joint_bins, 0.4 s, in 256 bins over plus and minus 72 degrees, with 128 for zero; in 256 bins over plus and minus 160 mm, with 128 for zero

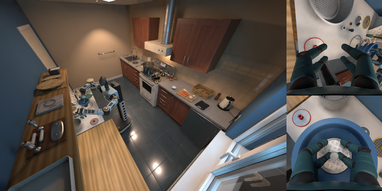R joints 68 81 -51 133 91 -73 106, 437 -222 197, 43 32 -85, 59 -81 -1, 29, tips 19 -22 131, 19 23 131, -19 13 128, -19 -13 128. L joints 97 34 -80 75 -64 84 -48, 550 81 235, -1 -52 -86, -2 -86 52, 34, tips 19 25 131, 19 -25 131, -19 -25 131, -19 25 131. Torso joints 674. Base. Camera 566 1280 1330, -56 -51 -66, -67 74 0

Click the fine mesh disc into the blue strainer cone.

128 156 118 118 153 139 84 65 128 128 128 128 128 128 128 128 128 128 128 128 128 128 128 128 128 128 128 76 128 128 128 128 128 128 128 128 128 128 128 128 128 128 128 128
